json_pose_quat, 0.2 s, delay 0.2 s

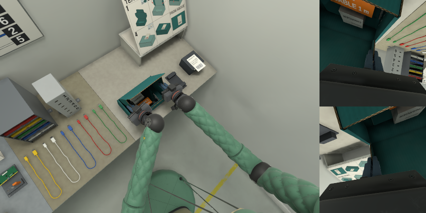R 754 -157 141, 89 22 -41, -22 97 6, 3. L 685 54 144, 74 29 -61, -40 91 -5, 3. Base. Camera 411 127 956, 25 -25 -93, -40 -91 14
{"right": {"position": [0.754, -0.157, 0.141], "rotation": [0.537, -0.076, 0.836, 0.085], "gripper": 0.003}, "left": {"position": [0.685, 0.054, 0.144], "rotation": [0.438, -0.197, 0.875, 0.068], "gripper": 0.003}, "base": [0.000, 0.000, 0.000]}

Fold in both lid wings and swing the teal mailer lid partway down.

{"right": {"position": [0.741, -0.160, 0.110], "rotation": [0.637, -0.064, 0.761, 0.107], "gripper": 0.004}, "left": {"position": [0.672, 0.050, 0.114], "rotation": [0.549, -0.184, 0.812, 0.076], "gripper": 0.004}}
